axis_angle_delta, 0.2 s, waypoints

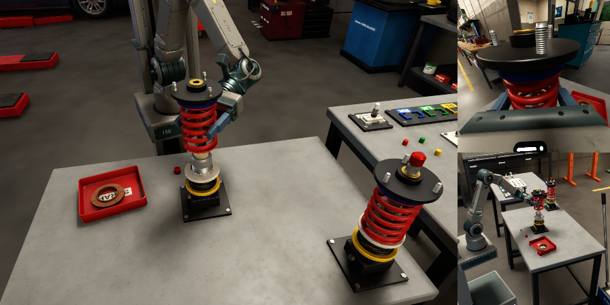R 606 -87 260, 51 -83 -20, -85 -52 1, 79. Base. Camera 1134 -256 618, -71 34 -62, 43 90 0

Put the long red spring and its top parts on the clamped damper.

position: -0.1 0.0 -0.6; rotation: -0.76 -0.65 -0.01 0.1; gripper: 6.9
